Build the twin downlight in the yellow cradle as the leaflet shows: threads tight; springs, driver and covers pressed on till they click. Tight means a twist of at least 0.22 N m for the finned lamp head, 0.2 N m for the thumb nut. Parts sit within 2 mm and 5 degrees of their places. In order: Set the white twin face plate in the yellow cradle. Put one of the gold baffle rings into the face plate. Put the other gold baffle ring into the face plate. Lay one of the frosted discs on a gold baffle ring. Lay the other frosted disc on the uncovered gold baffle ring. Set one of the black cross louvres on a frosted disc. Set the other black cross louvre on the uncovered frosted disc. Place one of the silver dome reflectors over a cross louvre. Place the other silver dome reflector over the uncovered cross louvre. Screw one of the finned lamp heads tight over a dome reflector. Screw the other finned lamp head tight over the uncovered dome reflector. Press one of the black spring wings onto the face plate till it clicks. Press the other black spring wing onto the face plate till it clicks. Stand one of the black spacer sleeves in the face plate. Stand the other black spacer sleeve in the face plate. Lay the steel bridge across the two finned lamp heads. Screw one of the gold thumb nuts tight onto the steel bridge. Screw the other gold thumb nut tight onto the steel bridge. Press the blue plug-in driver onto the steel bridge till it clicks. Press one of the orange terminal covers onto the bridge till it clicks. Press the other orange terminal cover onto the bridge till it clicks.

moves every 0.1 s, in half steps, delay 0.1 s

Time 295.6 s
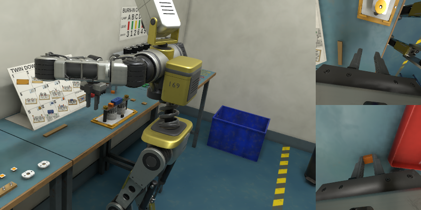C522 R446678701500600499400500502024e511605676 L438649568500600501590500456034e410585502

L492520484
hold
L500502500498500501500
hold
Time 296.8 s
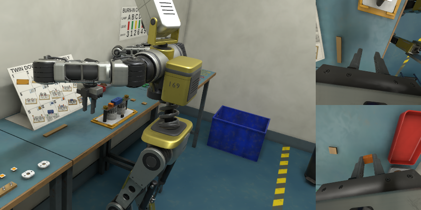C522 R450661686499600501401499510024e521597680 L435652563500600499590500456034e410586496

R532474391499518498500
R532474391499518498500
R532476391497518499500
R531476389497518499500
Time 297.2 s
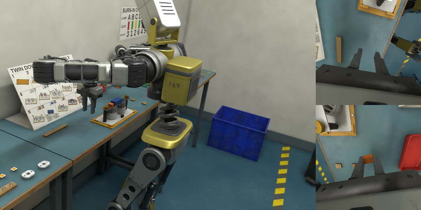C522 R457655663499600501403499523024e527596681 L435652563500600499590500456034e410586496

R531474389497518499500
R532474391497518499500
R531476398499518498500
R524484413500516500500
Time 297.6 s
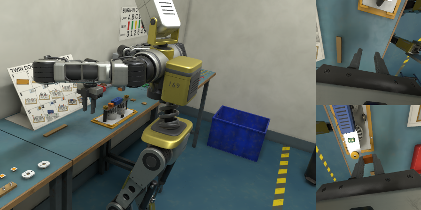C522 R464649639499600500407500536024e524597681 L435652563500600499590500456034e410586496

R519496433500512500500
R512514459
R504524483497502499500
R500518496
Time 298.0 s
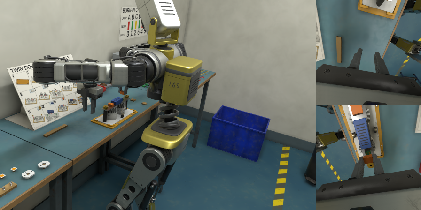C522 R467649627500600500410500543024e517600679 L435652563500600499590500456034e410586496

hold
hold
hold
R500510500
R500518500
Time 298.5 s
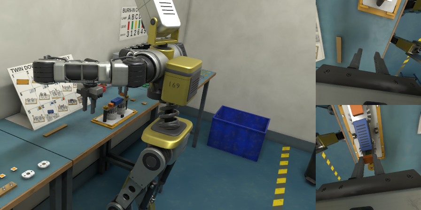C522 R467651627500600499410500543024e517601679 L435652563500600499590500456034e410586496

R500516500
R498510501
R500510500
R500512500e500498500
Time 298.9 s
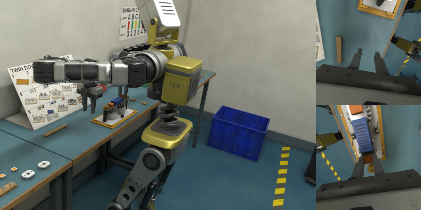C522 R467654627500600499410500543024e518603678 L435652563500600499590500456034e410586496

hold
hold
hold
R500504500
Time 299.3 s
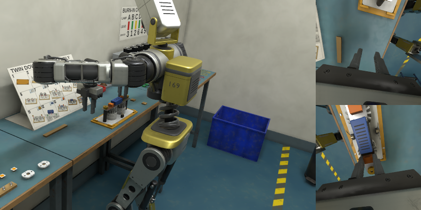C522 R467656627500600499410500543024e518602679 L435652563500600499590500456034e410586496

R500506500
R500510500
R500512500
R500510500
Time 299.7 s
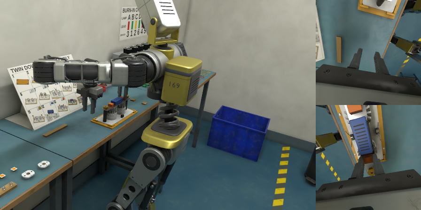C522 R467657627500600499410500543024e518603678 L435652563500600499590500456034e410586496

hold
R501506502
hold
hold
R501504502
R501502502
R501500502
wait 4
R501500502502500499514
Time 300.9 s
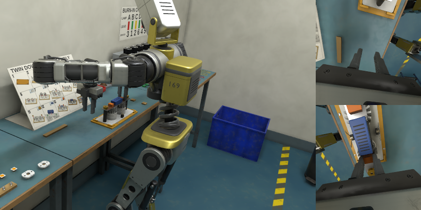C522 R467658627500600499410500543024e518603678 L435652563500600499590500456034e410586496

R501500502502500499509
R500500500
hold
R499488498
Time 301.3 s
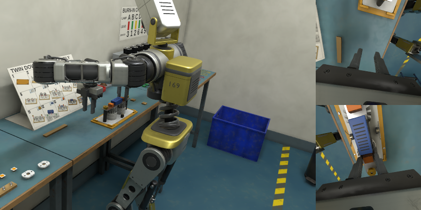C522 R467658627500600500410500543033e518603678 L435652563500600499590500456034e410586496

R499468498
R500448500
R501434502
R502434499
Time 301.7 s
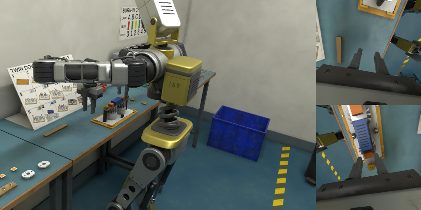C522 R467649627500600500410500543033e517601679 L435652563500600499590500456034e410586496

R500446500500500500500
R500466500
hold
R500498500
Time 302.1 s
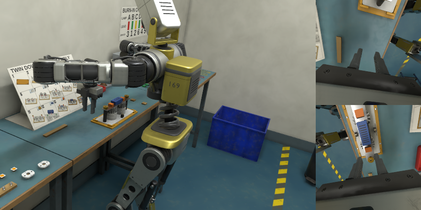C522 R467639627500600500410500543033e515597680 L435652563500600499590500456034e410586496

hold
hold
hold
hold
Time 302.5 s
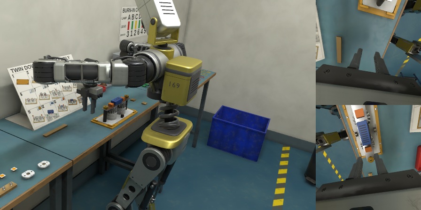C522 R467639627500600500410500543033e515597680 L435652563500600499590500456034e410586496

hold
hold
hold
hold
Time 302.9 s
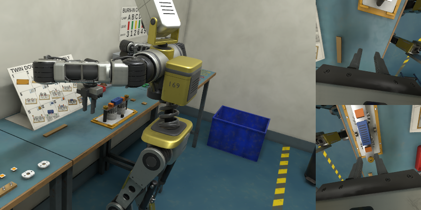C522 R467639627500600500410500543033e515597680 L435652563500600499590500456034e410586496

done
